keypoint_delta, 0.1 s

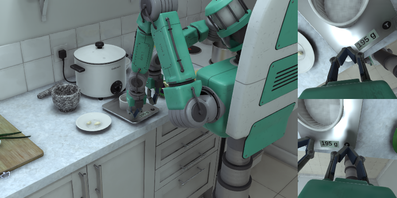R 33 804 1444, 0 100 0, 78 0 62, 0. L -48 830 1366, -9 97 24, 94 1 34, 0. Base. Camera 860, 1 48 88, 100 -2 0

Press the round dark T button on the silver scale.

R502521497 L500505501505499501496499498 B500500500
